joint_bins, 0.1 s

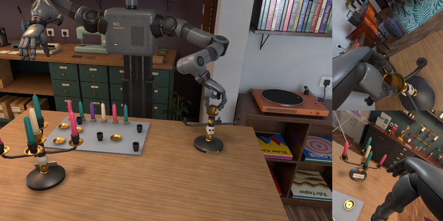R joints 49 118 -46 139 73 -41 66, 522 -299 1254, 15 13 -98, 99 -8 14, 96, tips 17 -13 122, 29 106 123, 6 107 125, -18 107 121. L joints 26 73 -35 108 48 -112 132, 502 467 1066, 0 -1 -100, 21 -98 1, 35, tips 17 -21 124, 26 -72 125, 6 -72 125, -13 -40 66. Torso joints 795. Camera 1568 351 1557, -89 -8 -44, -11 99 3

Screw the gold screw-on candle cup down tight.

128 128 128 128 127 128 129 255 128 128 128 128 128 128 128 128 128 128 128 128 131 131 123 129 131 131 131 79 128 128 128 128 130 128 128 130 128 128 128 128 129
